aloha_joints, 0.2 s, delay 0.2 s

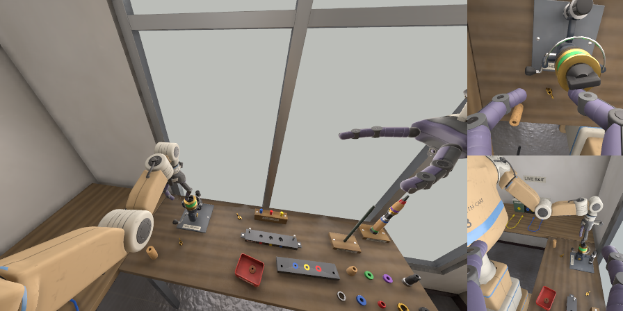R joints 94 48 -58 80 -84 61 135, 375 -174 580, -23 92 -31, 97 24 -1, 126, tips 0 -74 146, 0 74 147. L joints 43 6 7 63 -3 -111 93, 490 352 189, -7 0 -100, 18 -98 -1, 47, tips 0 34 147, 0 -29 146. Torso joints 654. Base. Camera 102 17 740, 79 18 -58, 22 -98 0
[0.759, 0.104, 0.122, 1.098, -0.045, -1.929, 1.630, 0.37, 0.000, 0.034, 0.147, 0.000, -0.029, 0.146, 1.638, 0.831, -1.007, 1.389, -1.458, 1.067, 2.348, 1.00, 0.000, -0.074, 0.146, 0.000, 0.074, 0.147, 0.654, 0.000, 0.000, 0.000]

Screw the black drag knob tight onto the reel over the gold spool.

[0.786, 0.109, 0.107, 1.051, 0.019, -1.837, 1.711, 0.32, 0.000, 0.027, 0.145, 0.000, -0.029, 0.146, 1.640, 0.829, -1.011, 1.385, -1.459, 1.068, 2.344, 1.00, 0.000, -0.074, 0.146, 0.000, 0.074, 0.147, 0.654, 0.000, 0.000, 0.000]
